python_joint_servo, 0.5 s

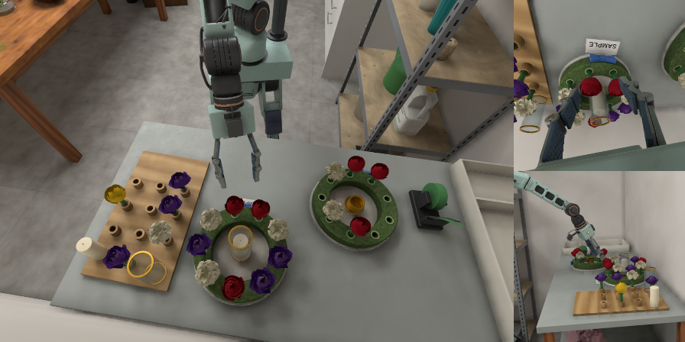R joints 47 25 40 106 -15 28 -7, 606 -106 165, 47 4 -88, -10 100 0, 73. Torso joints 341. Base. Camera 930 -136 716, -52 12 -85, 16 99 4
arm.servo_j([0.819, 0.438, 0.697, 1.843, -0.262, 0.495, -0.130])
arm.gripper.move(0.073)
torso.move(0.341)
base.move(0.000, 0.000, 0.000)

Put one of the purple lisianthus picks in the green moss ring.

arm.servo_j([1.186, 0.491, 0.823, 1.873, -0.153, 0.488, -0.477])
